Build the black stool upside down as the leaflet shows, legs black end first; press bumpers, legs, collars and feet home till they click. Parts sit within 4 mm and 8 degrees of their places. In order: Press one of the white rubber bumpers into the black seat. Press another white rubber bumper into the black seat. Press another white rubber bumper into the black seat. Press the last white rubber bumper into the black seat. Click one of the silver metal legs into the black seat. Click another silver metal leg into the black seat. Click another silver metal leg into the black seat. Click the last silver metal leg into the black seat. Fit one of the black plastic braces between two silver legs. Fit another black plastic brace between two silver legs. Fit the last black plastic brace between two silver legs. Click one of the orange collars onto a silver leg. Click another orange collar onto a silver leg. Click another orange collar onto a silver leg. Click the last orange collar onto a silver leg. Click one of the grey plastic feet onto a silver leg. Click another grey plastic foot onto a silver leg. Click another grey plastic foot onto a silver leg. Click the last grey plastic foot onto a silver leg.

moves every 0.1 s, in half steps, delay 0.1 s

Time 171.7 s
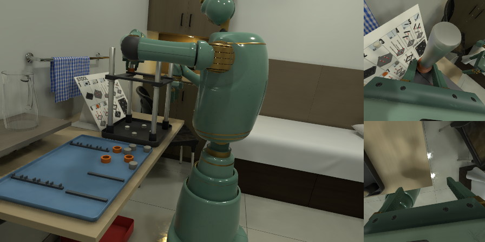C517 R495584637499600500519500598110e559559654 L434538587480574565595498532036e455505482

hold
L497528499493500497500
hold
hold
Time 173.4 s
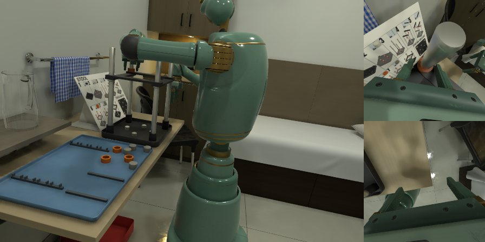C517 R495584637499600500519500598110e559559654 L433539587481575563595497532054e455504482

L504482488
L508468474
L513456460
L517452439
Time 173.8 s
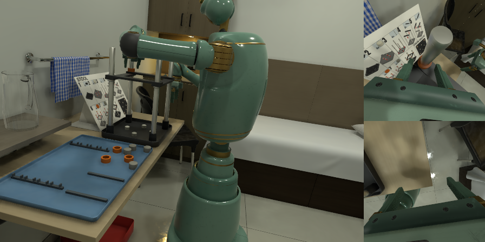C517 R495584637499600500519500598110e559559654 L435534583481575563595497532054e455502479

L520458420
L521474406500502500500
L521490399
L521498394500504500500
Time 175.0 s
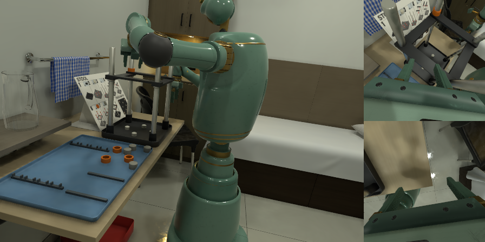C517 R495584637499600500519500598110e559559654 L450527518483575564596498528051e483503420

L514572429499504498500
L510586436499504498500
L511592440499504498500
L512594442500504500500
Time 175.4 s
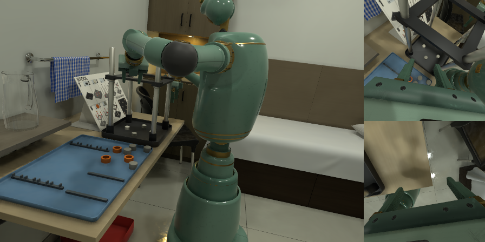C517 R495584637499600500519500598110e559559654 L453544503486574565597497525051e500506409

L513594443498504501500
L513594443497504499500
L511594444499504498500
L511594444
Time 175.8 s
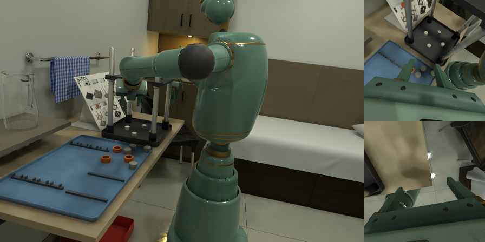C517 R495584637499600500519500598110e559559654 L456564491488574566597496522051e511507405

L513594443500504500500
L513592443
L512592446499504498500
L511586456
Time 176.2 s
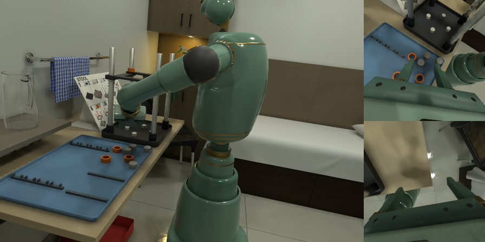C517 R495584637499600500519500598110e559559654 L459585478489574567598496520051e514508404

L509578469498502501500
L507558480498502501500
L506538490
L502516496
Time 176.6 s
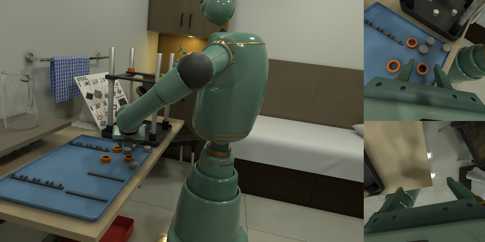C517 R495584637499600500519500598110e559559654 L460600472491574567598496518051e511512406

hold
hold
L500500500
L500502500
L501514502
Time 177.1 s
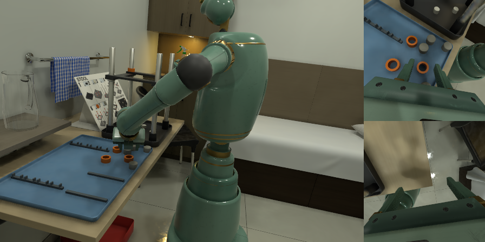C517 R495584637499600500519500598110e559559654 L460602472491574566598496518051e510513406

L502530503
L501538502500502500500
L503540501
L503532501
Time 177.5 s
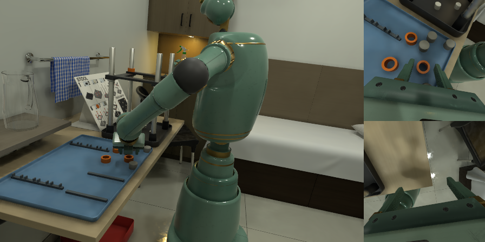C517 R495584637499600500519500598110e559559654 L461607472491574566598496518051e508516407

L502522499
L500512500
hold
hold
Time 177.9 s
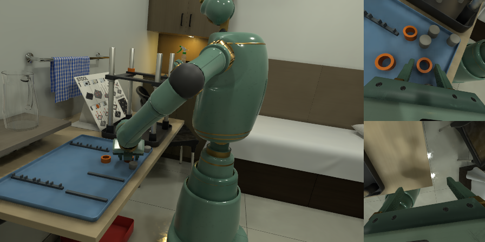C517 R495584637499600500519500598110e559559654 L461613472491574566598496517051e506520408

L500498500500500500460
L500498500500500500460
L500498500498500501460
L503500501500500500490
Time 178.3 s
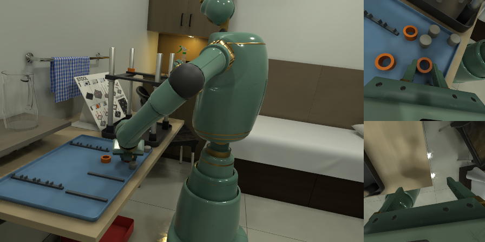C517 R495584637499600500519500598110e559559654 L461613472491574566598496518036e506520408

L502500499500500500490
L500500500500500500490
hold
hold
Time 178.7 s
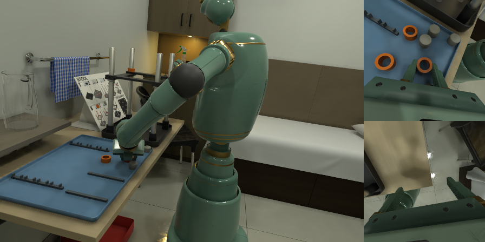C517 R495584637499600500519500598110e559559654 L461613472491574566598496517036e506519408

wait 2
L500488500
L500474500
L500456500
L498440504500502500500
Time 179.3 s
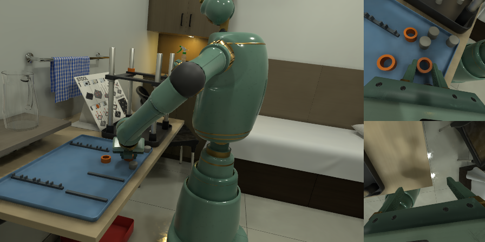C517 R495584637499600500519500598110e559559654 L461610472491575566598496518036e507518408

L497426514500508500500
L495416526500516500500
L492408537500522500500
L492404545500526500500
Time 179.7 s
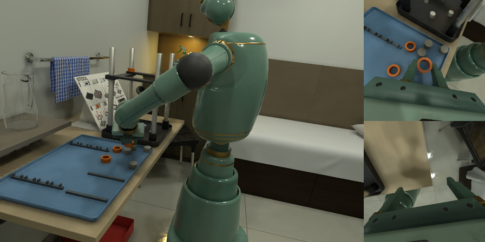C517 R495584637499600500519500598110e559559654 L460594476495575566599497511036e510512406

L491404547502528499500
L491404547502528499500
L492404549500528500500
L490402550500528500500
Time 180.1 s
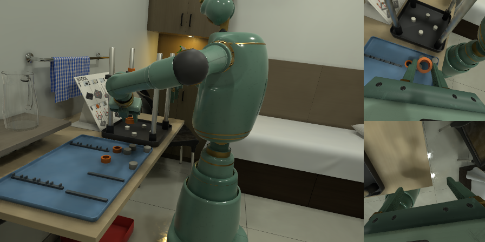C517 R495584637499600500519500598110e559559654 L458573485509575566600497491036e506510407

L490402550502528499500
L492404549502528499500e441492530
L494404548502528499500e436486538
L494402548502528499500e435482543
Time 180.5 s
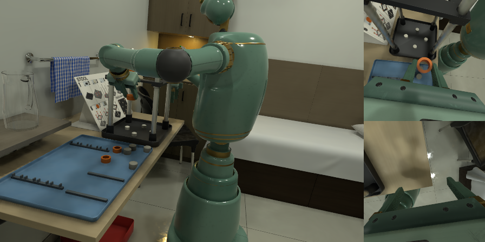C517 R495584637499600500519500598110e559559655 L455552496523574563595497469036e495510412

L493402546500528500500
L491404547500528500500
L492404549502526499500
L494404548502526499500
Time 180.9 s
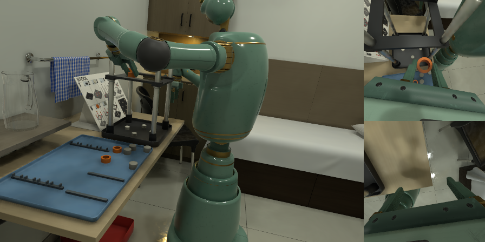C517 R495584637499600500519500598110e559559654 L453530506536574556586497449036e480505423

L494404545500528500500
L494406545500528500500
L500416551500526500500
L511432558500526500500
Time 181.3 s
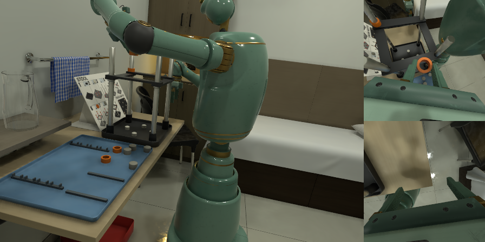C517 R495584637499600500519500598110e559559654 L451509516548574548573497432036e468494439

L528460570500524500500
L541484580500520500500
L551500586502520499500
L556506590502520499500
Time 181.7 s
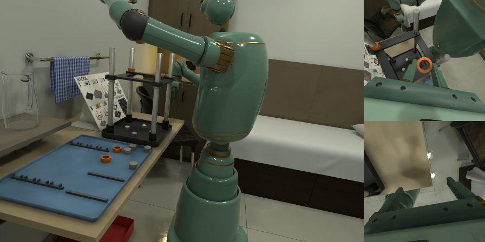C517 R495584637499600500519500598110e559559654 L456499532555574538559496420036e461486456

L559508591502518499500
L558508589502518499500
L558508589502518499500
L554508587502518499500
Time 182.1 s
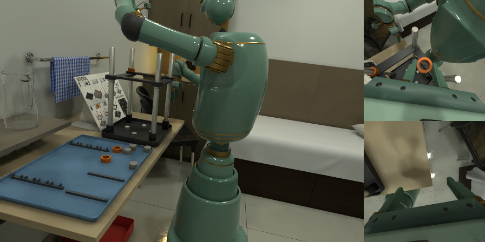C517 R495584637499600500519500598110e559559654 L468501552561574529546496411036e458487474

L549508578503516501500
L543506565503512501500
L528504544500508500500
L515502526500506500500
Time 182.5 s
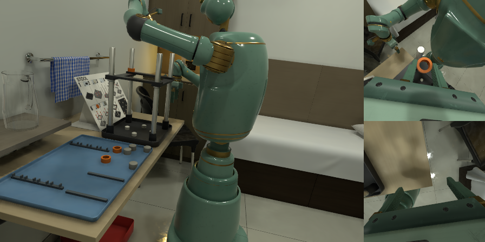C517 R495584637499600500519500598110e559559654 L478502569564573521535497406036e458486492

L507502512
hold
hold
hold
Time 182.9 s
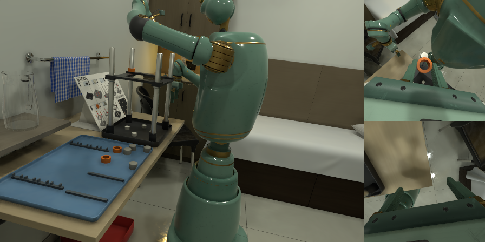C517 R495584637499600500519500598110e559559654 L480503573565573519532497405036e459486496

L510500501
L519502505
L529506510502500499500
L536508513
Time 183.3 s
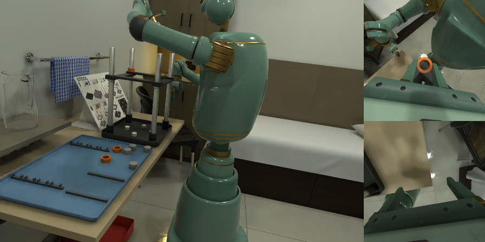C517 R495584637499600500519500598110e559559654 L482503573565574519532497405036e459486496

L529510510
L519512505
L510512501
L503512501
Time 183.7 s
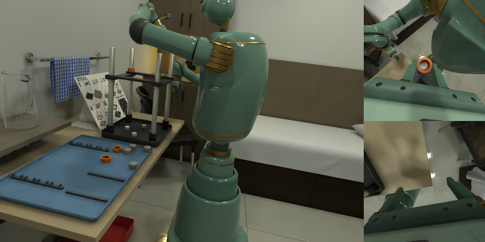C517 R495584637499600500519500598110e559559654 L488505576565573520532497405036e459489498

L500510500
L500508500
L499504498501500502500
hold
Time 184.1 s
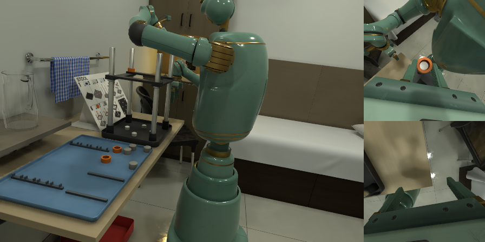C517 R495584637499600500519500598110e559559654 L488508576565573520532497405036e459491498

hold
hold
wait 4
L499512498
L499528498
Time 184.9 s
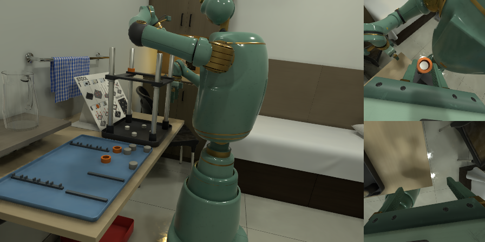C517 R495584637499600500519500598110e559559654 L488508576565573520532498405036e458491497

L499544498
L499554498
L499560498
L499560498
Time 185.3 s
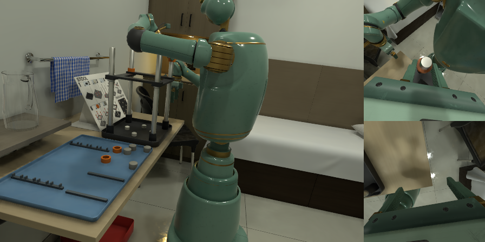C517 R495584637499600500519500598110e559559654 L489519576565573520532498405036e457497496

L499558498
L499558498
L499554498
L499548498
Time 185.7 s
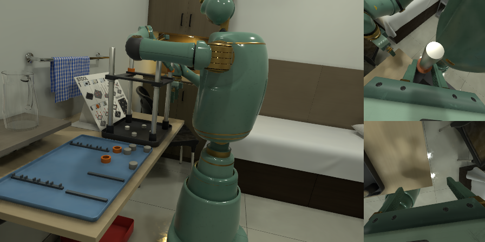C517 R495584637499600500519500598110e559559654 L489532576565573520532498405036e457505494

L499538498
L499528498
L499524498
L499526498
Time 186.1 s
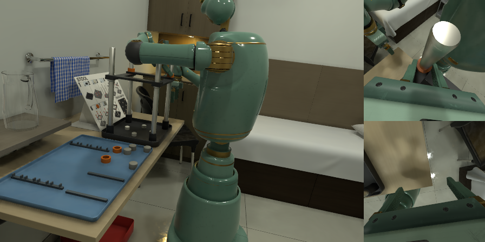C517 R495584637499600500519500598110e559559654 L489537576566572521532498405036e457509494

L497528499
L497500499500500500500
hold
hold
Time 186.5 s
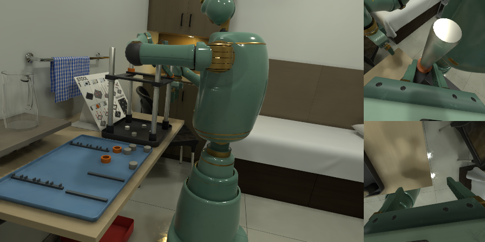C517 R495584637499600500519500598110e559559654 L489538576567571522533498406036e457510493

hold
hold
L498496501499502503500
L500492500500504504500
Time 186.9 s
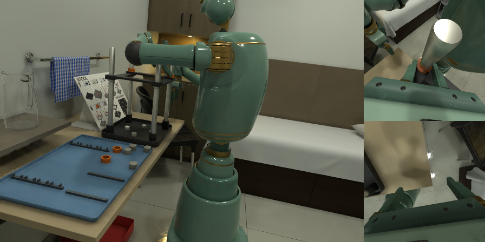C517 R495584637499600500519500598110e559559654 L489538576566572521533498406036e457510493

L500492500500504504500
hold
hold
L500494500
L500498500501504502518
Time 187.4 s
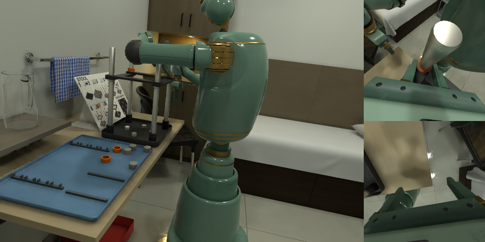C517 R495584637499600500519500598110e559559654 L489538576565573521533498405036e457509494

hold
hold
hold
hold
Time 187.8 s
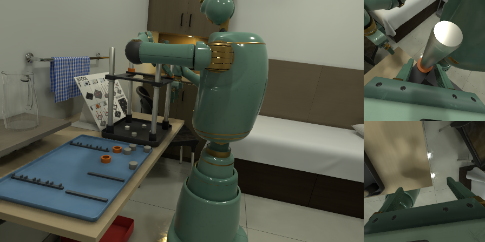C517 R495584637499600500519500598110e559559654 L489537576565573520531498405054e457508494

L496492498
L488482496
L475468489
L464456482
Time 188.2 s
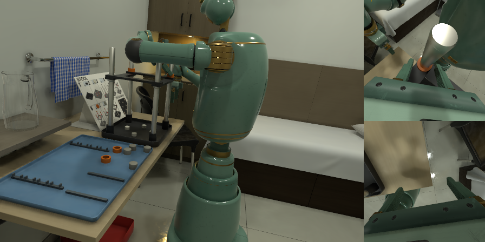C517 R495584637499600500519500598110e559559654 L487536575565573520531498405054e457507494

L452452466500498500500
L445460447500494500500
L451476425500492500500
L455488408500492500500
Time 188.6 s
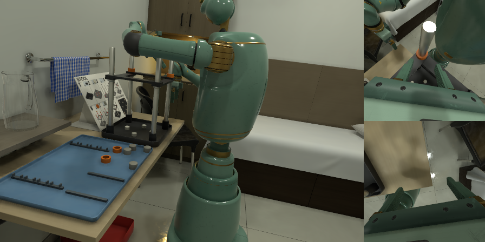C517 R495584637499600500519500598110e559559654 L477526568564573522533499406054e456500487

L455496401500490500500
L457500400498490501500
L457502397497490499500
L457502397499490498500
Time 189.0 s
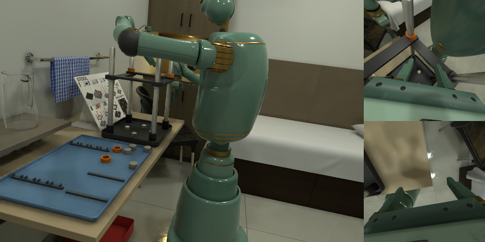C517 R495584637499600500519500598110e559559654 L468525547562573527540499409054e457500466

L457500397500490500500
L457500397498490501500
L457500397497490499500
L456502398497490499500
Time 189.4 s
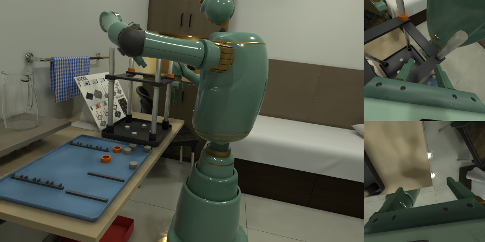C517 R495584637499600500519500598110e559559654 L458525524560573532548499412054e463499447

L456502398498490501500
L457500397498488501500
L457500397497488499500
L458502399497490499497
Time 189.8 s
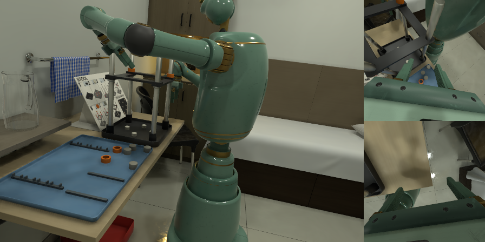C517 R495584637499600500519500598110e559559654 L449525501557573538556499417054e471497434

L462516409498490501497
L469532421498488501500
L480562442497486499500
L489588462497486499500
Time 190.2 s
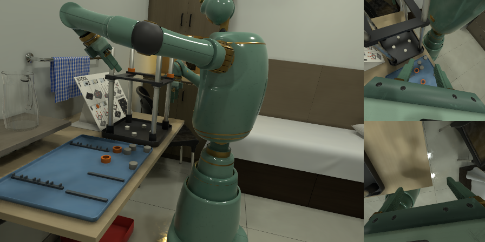C517 R495584637499600500519500598110e559559654 L441528481553573543563499423051e476496428

L494602474498486501500
L495606480499484503500
L497608479501482502500
L497608479500484500500
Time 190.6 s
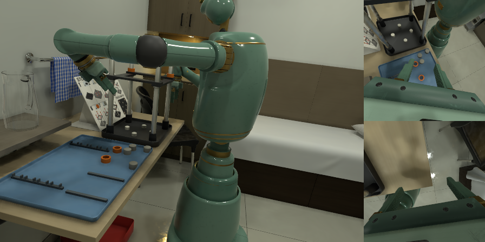C517 R495584637499600500519500598110e559559654 L439550475548573548572499431051e480505423

L498610480498484501500
L496608481498484501500
L496606481501484502500
L499606482501484502500
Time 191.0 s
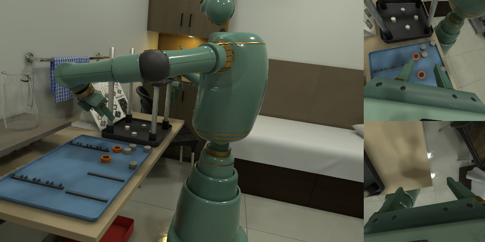C517 R495584637499600500519500598110e559559654 L439574470542573554580498440051e482515422

L501600483498486501500
L503588486498488501500
L502562492
L502538496
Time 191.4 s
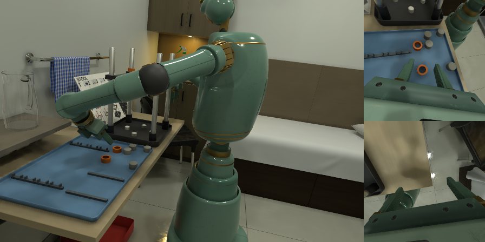C517 R495584637499600500519500598110e559559654 L439596467536573558586498449051e482524424

L502518499498498501500
hold
hold
hold
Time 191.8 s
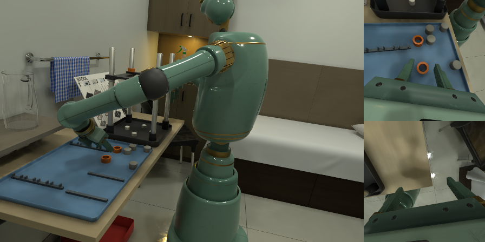C517 R495584637499600500519500598110e559559654 L439601466535574558587498450051e482527425

L502516499
L502532499
L503540501
L501540502
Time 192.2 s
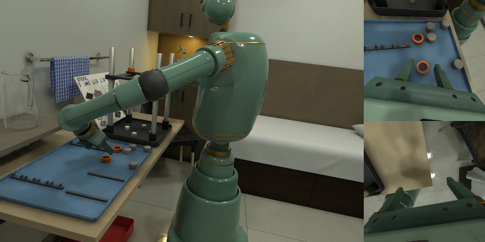C517 R495584637499600500519500598110e559559654 L439605466535574558587498450051e482529427

L502532499
L502522499
L502512499
hold
